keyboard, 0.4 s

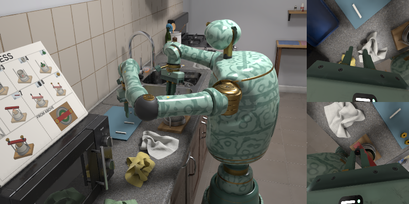R 62 531 1326, -12 98 -12, -69 1 73, 16. L -119 566 1206, -1 100 0, 93 1 38, 30. Base. Camera 726, -1 39 92, 100 4 0

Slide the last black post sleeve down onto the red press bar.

R> f5 x16
